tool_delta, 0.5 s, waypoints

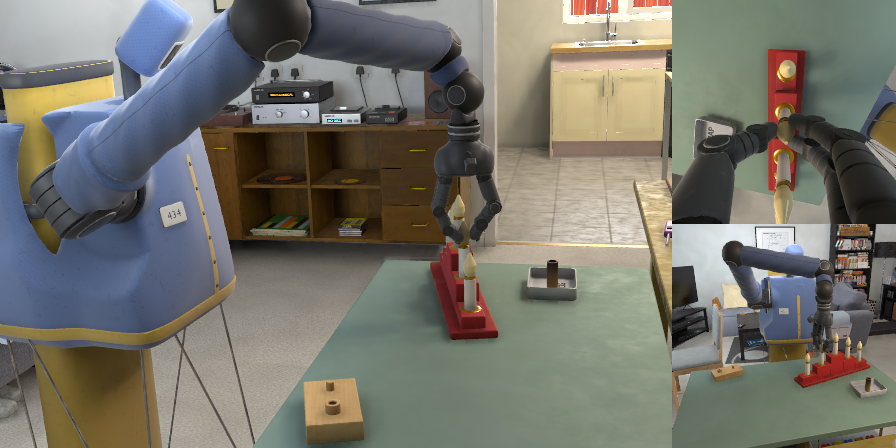R 224 444 1556, 0 100 1, -100 0 5, 11, tips 0 -19 177, 15 15 178, -15 15 178. Camera 615, -1 26 97, 100 6 0

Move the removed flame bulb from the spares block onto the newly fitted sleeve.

R503501501500501613489t500509497i500493498m500493498
